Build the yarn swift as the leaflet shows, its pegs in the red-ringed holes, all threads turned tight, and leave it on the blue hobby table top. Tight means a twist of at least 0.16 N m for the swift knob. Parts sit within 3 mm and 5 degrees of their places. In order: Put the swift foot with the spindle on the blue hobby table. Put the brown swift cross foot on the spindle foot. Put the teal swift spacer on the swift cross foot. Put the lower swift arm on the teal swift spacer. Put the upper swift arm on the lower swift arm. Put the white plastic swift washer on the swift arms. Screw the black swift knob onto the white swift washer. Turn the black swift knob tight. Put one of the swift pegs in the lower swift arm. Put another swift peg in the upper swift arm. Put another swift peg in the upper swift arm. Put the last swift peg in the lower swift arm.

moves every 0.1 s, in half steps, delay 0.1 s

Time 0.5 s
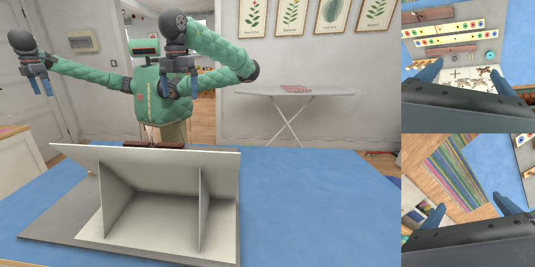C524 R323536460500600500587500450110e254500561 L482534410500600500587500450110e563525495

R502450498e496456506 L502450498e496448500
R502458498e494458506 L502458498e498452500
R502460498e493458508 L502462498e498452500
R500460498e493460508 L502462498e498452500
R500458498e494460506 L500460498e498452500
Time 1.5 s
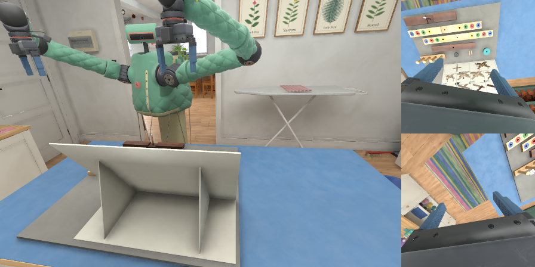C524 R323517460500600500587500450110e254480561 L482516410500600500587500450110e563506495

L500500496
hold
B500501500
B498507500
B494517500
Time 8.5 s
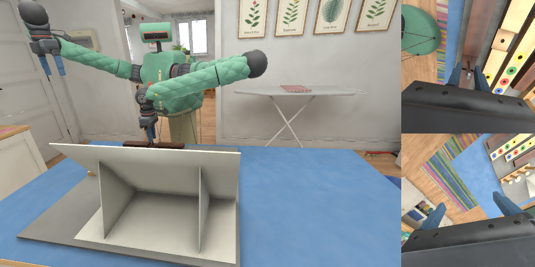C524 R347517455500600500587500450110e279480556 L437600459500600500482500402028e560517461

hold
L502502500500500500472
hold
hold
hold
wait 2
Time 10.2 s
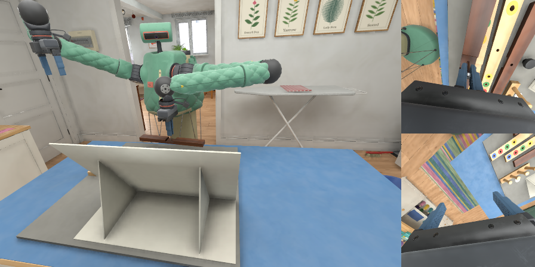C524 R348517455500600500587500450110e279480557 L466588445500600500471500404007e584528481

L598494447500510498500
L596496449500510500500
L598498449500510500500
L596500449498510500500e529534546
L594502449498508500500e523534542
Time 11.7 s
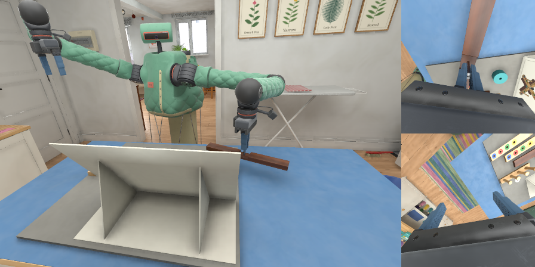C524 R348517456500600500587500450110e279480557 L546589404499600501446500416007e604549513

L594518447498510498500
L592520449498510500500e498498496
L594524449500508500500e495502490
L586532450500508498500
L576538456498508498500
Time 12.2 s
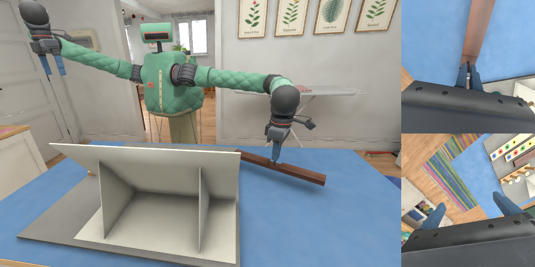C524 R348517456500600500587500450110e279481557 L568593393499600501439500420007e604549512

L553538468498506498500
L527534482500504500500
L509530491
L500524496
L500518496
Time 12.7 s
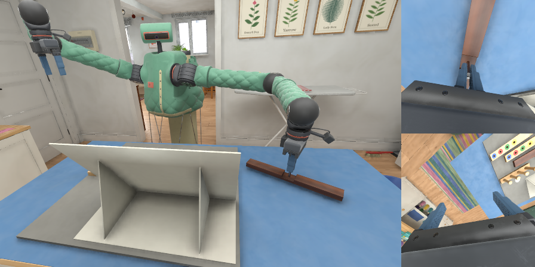C524 R348517456500600500587500450110e279481557 L578602387500600501436500423007e603547509

hold
L500506498
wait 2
L500506498500500500540
L500506498500500500540
L500506498500500500540
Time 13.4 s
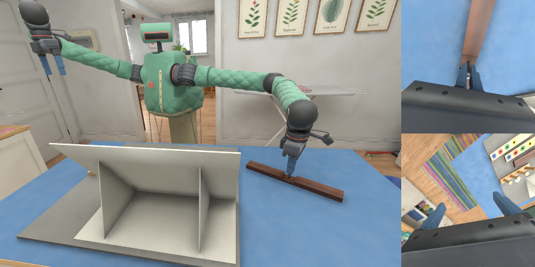C524 R348517456500600500587500450110e279481557 L578603387500600500436500423017e603547509

L500506498500500500535
hold
hold
L500494498
L496480500
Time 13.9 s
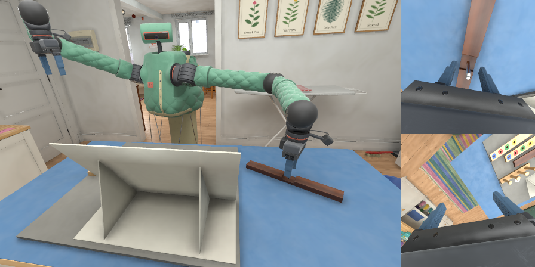C524 R348517456500600500587500450110e279481557 L578603387500600500436500423052e603547510

L481474509500498500500
L460476523500494500500
L437484535502492500500e507516517
L419488542502490500500e507514517
L406490543500490500500e503508508
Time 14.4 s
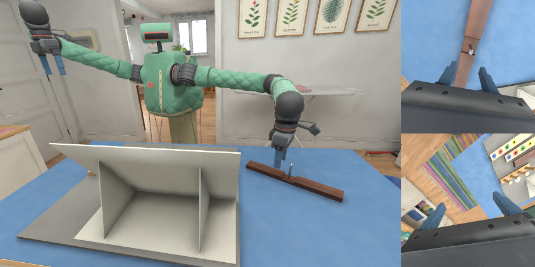C524 R348517456500600500587500450110e279481557 L565596395500600500440500420052e604549513

L405494541500490500500e502508506
L401496539502488502500
L399498537502488502500
L399500533502490500500
L398500528502490500500
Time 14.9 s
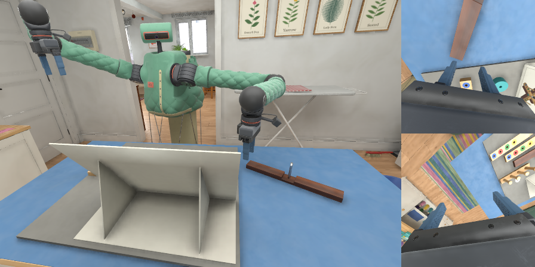C524 R348517456500600500587500450110e279481557 L539594406501600500449500414052e604548512

L396500526502490502500e484482467
L398502522500488502500e483482465
L396502520500488502500e477474456
L396502516502490500500
L395504514502490500500
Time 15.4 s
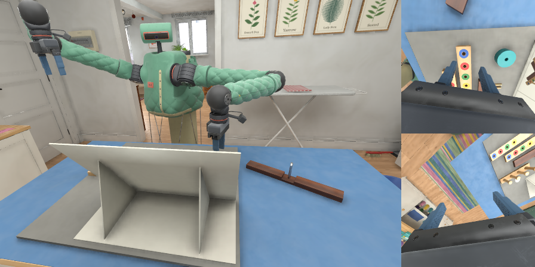C524 R348517456500600500587500450110e279481557 L513594412500600500457500410052e600543504

L397506510500490502500
L395506508500490502500
L395506506500488502500
L393506504500488502500e441450429
L396508500500490500500e433446427
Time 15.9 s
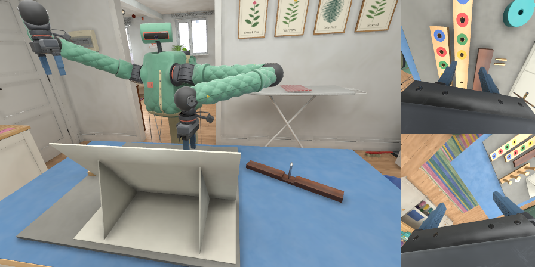C524 R348517455500600500587500450110e279480557 L485594415500600500467500406052e589532488

L396508494500490500500e427450426
L394512492502490502500e419454426
L401514488502490502500
L405514487500490502500
L421518488500490500500
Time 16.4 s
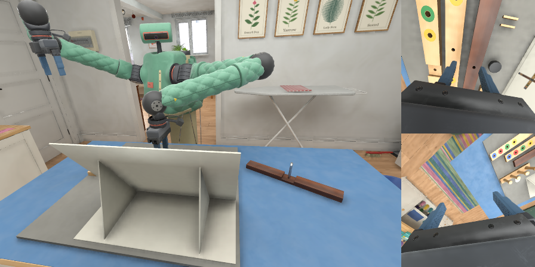C524 R347517455500600500587500450110e279481556 L454597413500600501477501403052e566519466

L443520490
L470518494500496502500
L490510497
hold
hold
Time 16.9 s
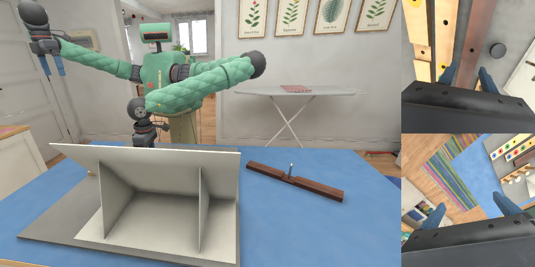C524 R347517455500600500587500450110e279481556 L446601411500600501481501402052e558518460

hold
hold
L500522500498500500500e488496493
L500542500498502500500e487500491
L500544500e489504491
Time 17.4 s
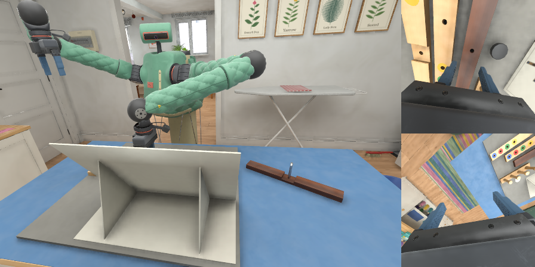C524 R347517455500600500587500450110e279481557 L445603412500600500480500402052e558518460

L502534500
L502520500
hold
hold
hold
hold
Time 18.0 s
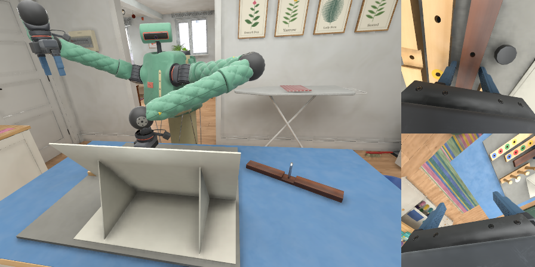C524 R347517455500600500587500450110e279481556 L445609411500600500480500402052e556519459

L504500500500500500460
L504500500500500500460
L502500500500500500460
L502502500500500500460
L502502500500500500490
L502502500500500500490
L502498500500500500490
L502480500
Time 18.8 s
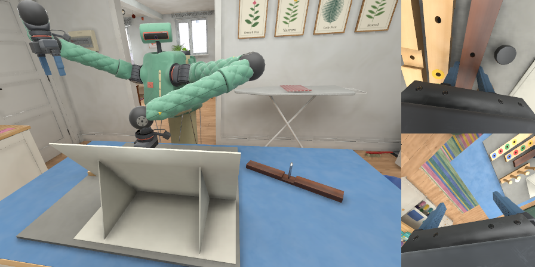C524 R347517455500600500587500450110e279481556 L445609412500600500480500402039e557519459

L504460500
L512458499500496500500
L526466496500492500500
L553472486500486500500e534496525
L580476480500482500500e551502538
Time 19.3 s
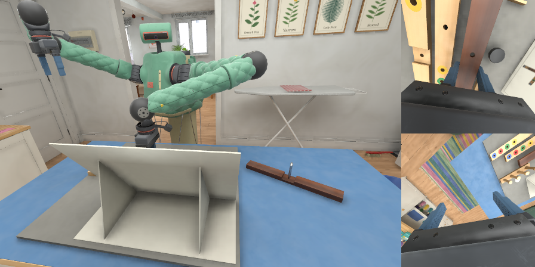C524 R347517455500600500587500450110e279481556 L449600411500600500484500401039e560518461

L598480477500476500500e563516547
L602484478500474500500e562528549
L604486476500474500500e558536549
L604486474500476500500
L604488474500476498500
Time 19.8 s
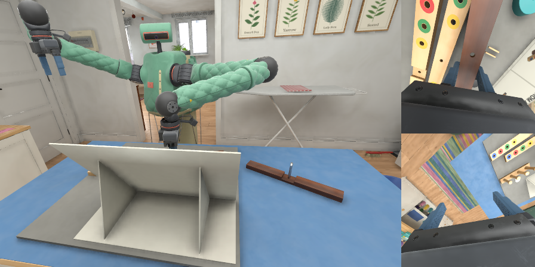C524 R348517455500600500587500450110e279481557 L475595404499600500506500400039e576524474

L606490474500474498500
L606490474500474498500
L604490474500474500500
L604492474500476500500
L606494474500474500500
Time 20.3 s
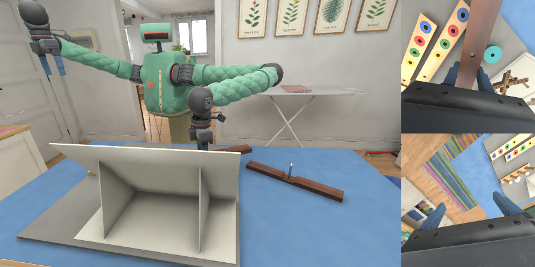C524 R347517455500600500587500450110e279481557 L503592398500600500529500404039e589532487

L606494474500474498500
L604494472500474498500
L602494472500476498500
L604496472500476500500
L602496474500476500500
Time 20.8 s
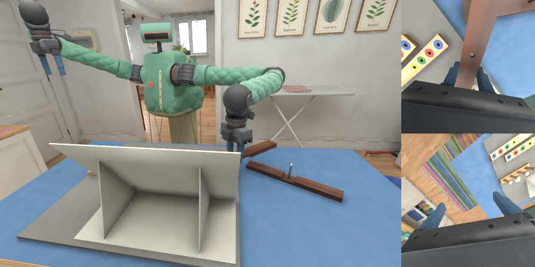C524 R348517455500600500587500450110e279481557 L533590390500600500553500415039e597538498

L606498474500474498500
L604498474500474498500
Re496502504 L602500474500474500500e507512513
L600502473500476500500e505510508
L598506471500476498500e502506506
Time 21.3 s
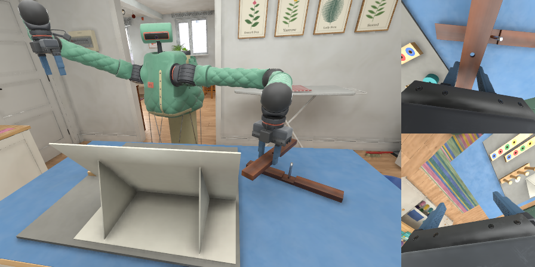C524 R348517455500600500587500450110e279481557 L561589384499600500571500430039e599541502

L576512480500482498500
L545514485500488498500
L523510492
hold
L500502496500500500500
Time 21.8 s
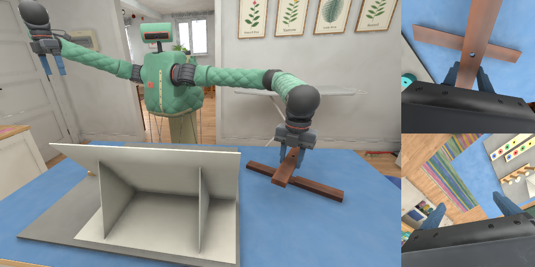C524 R348517456500600500587500450110e279481557 L573591381500600500578500437039e599541502

hold
L500504498
hold
L500510498
L498520496
L498526496
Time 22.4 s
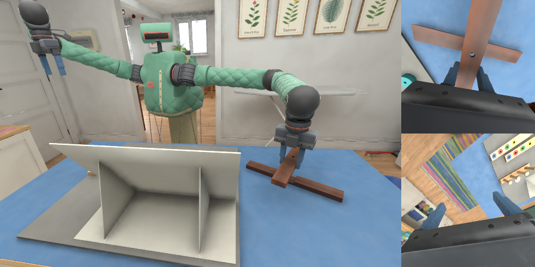C524 R348517456500600500587500450110e279481557 L572592381500600500578500437039e599541502

L500522496
L500518498
L500518498
L500520498
L502520498
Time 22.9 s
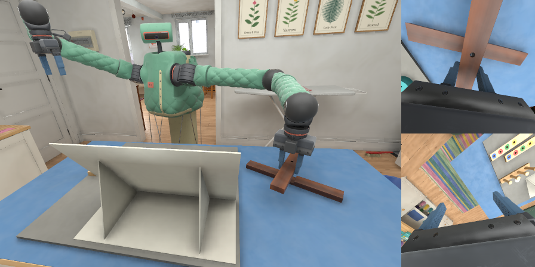C524 R348517456500600500587500450110e279481557 L572597380500600500578500437039e599541502

L500516498
L500510498
hold
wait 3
L500506496
hold
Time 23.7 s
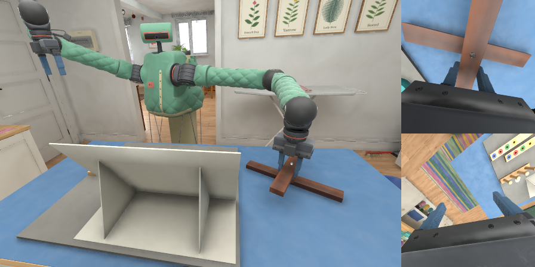C524 R348517456500600500587500450110e279481557 L572599380500600500578500437039e599541502

L500504496
hold
hold
L500528498
L500550498
L502556498
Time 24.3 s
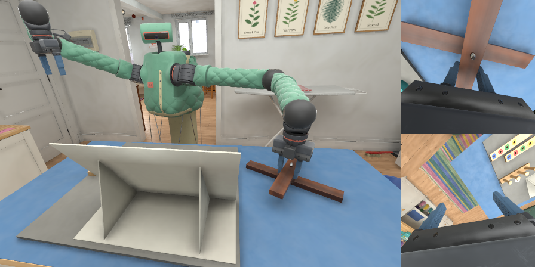C524 R348517456500600500587500450110e279481557 L572603380500600500578500437039e599541502

L502548496
L500540498
L500530498
L500518498
hold
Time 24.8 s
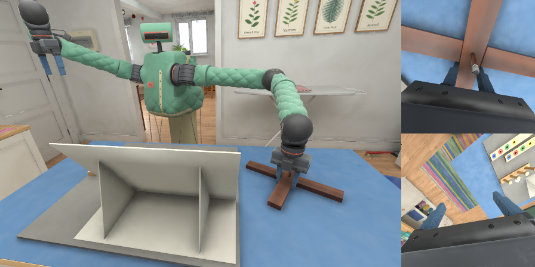C524 R348517456500600500587500450110e279481557 L572612380500600500578500437040e598541501

L502510498
hold
L502510498502500500533
hold
hold
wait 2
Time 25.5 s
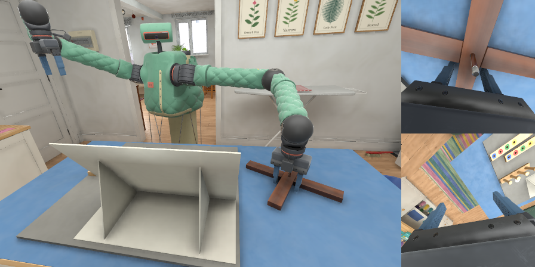C524 R348517455500600500587500450110e279481557 L572613380500600500578500437073e598541500

hold
L500500498
L500480498
L500460498
L490452499500502500500
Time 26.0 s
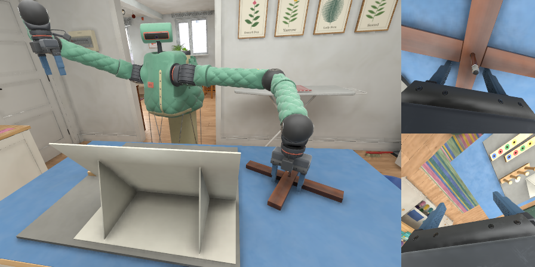C524 R348517455500600500587500450110e279481557 L572611380500600501578500437072e598541501

L476456500500506500500
L446464502500508500500
L418470502500510500500
L403480505500512500500
L397484504502514500500
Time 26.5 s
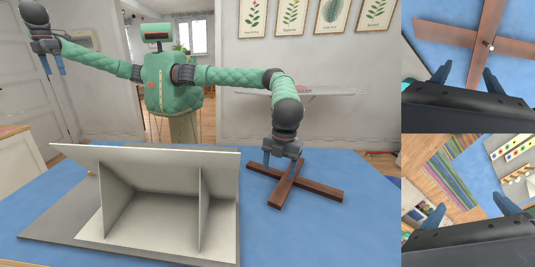C524 R348517456500600500587500450110e279481557 L561599381500600500574500433072e598540500

L395490504502514500500
L393494504500514500500
L395500506500512502500
Re496500506 L399504506500512502500e474478466
L399508506500512502500
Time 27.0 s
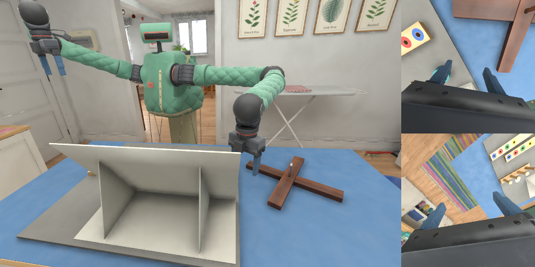C524 R348517455500600500587500450110e279481557 L530596383500600500565500424072e592535491

L399512506500512500500
L425522504500510500500
L460528503502506502500
L484520499502504502500
hold
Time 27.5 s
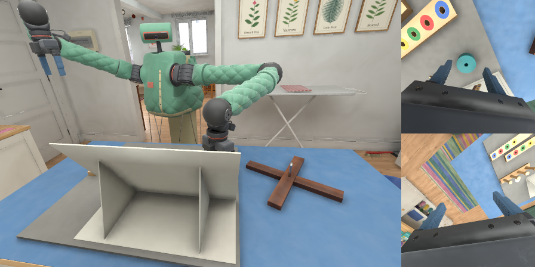C524 R347517455500600500587500450110e279480557 L511600385500600500558500419072e586532484

hold
hold
hold
hold
L502502500
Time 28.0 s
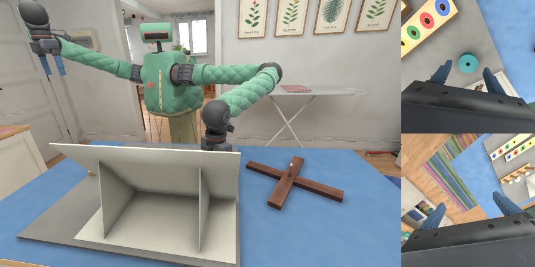C524 R347517455500600500587500450110e279480557 L511600385500600500557500418072e586532484

hold
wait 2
L500524498
L500546498498500500500
L500550498
L502538498
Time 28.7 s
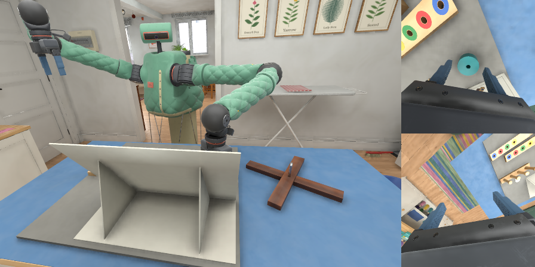C524 R347517455500600500587500450110e279480557 L511605385500600500557500418072e586533483

L502522498
hold
hold
L500502498500500500460
L500504498500500500460
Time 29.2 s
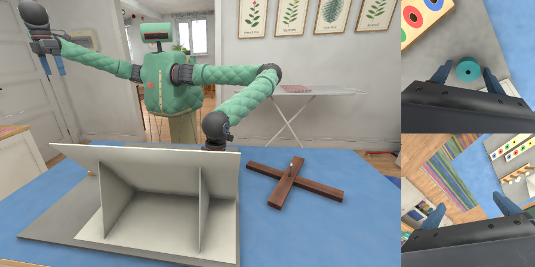C524 R347517455500600500587500450110e279480557 L511609385500600499557499418070e586533483

L502504498500500500460
L502504500500500500460
L502500500500500500490
L508488499500502500490
L518474499500504500490
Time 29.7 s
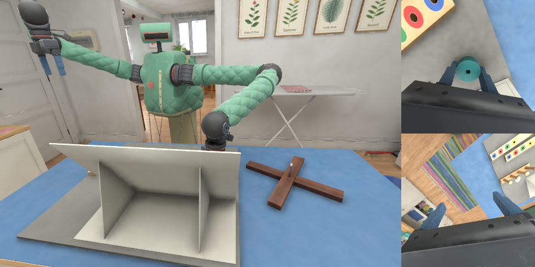C524 R347517455500600500587500450110e279480557 L511608385500600499557499418049e586533483

L542466501502510500500
L566464501502514500500
L586468503500518500500
L596468503500520500500
L600472504500522500500
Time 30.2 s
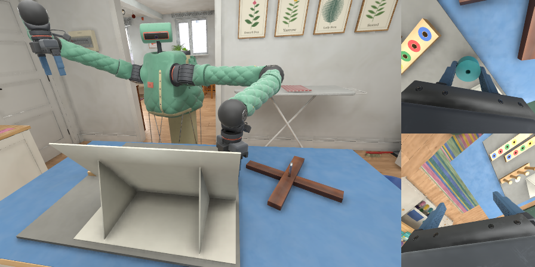C524 R348517455500600500587500450110e279480557 L529598386500600500545500411049e593536493

L600472502500522500500
L604476502500522500500
L602478502500520500500e521524540
L602480502502520498500e517526537
L602482502500522498500
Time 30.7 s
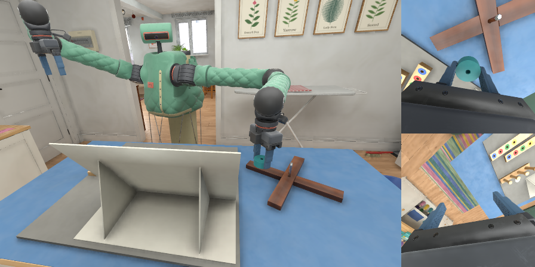C524 R348517456500600500587500450110e279481557 L556591387500600500527500404049e600542504

L598488501500520500500
L594496503500518500500
L568502499500514498500
L544512499500510498500
L522510498
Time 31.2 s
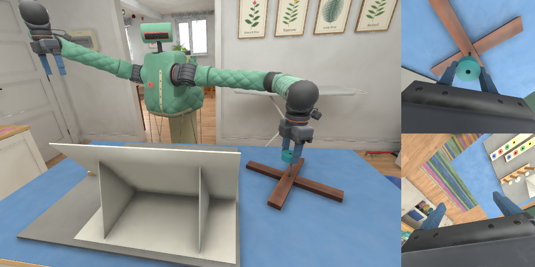C524 R348517456500600500587500450110e279481557 L576589388500600500513500401049e603545509

L508506497500502500500
hold
hold
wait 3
L498506496
hold
